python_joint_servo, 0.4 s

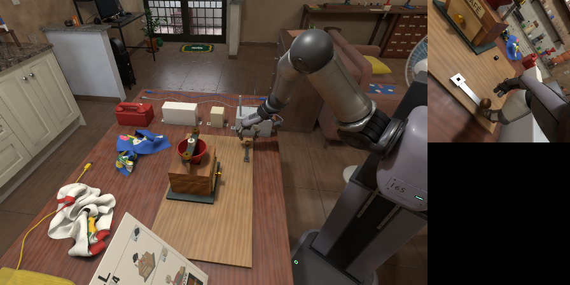R joints 149 26 -92 135 111 -51 -131, 114 -503 926, -1 0 -100, 59 -81 0, 37, tips 13 14 104, 20 64 105, 5 65 106, -8 34 55. Torso joints 751. Base. Camera 713 -104 1501, -54 -54 -65, -70 72 -1
arm.servo_j([2.606, 0.460, -1.602, 2.350, 1.936, -0.897, -2.284])
arm.gripper.move(0.037)
arm.move_thumb(0.013, 0.014, 0.104)
arm.move_index(0.020, 0.064, 0.105)
arm.move_middle(0.005, 0.065, 0.106)
arm.move_ring(-0.008, 0.034, 0.055)
torso.move(0.751)
base.move(0.000, 0.000, 0.000)

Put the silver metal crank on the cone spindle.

arm.servo_j([2.597, 0.536, -1.558, 2.340, 2.020, -0.910, -2.365])
arm.gripper.move(0.038)
arm.move_middle(0.005, 0.065, 0.105)
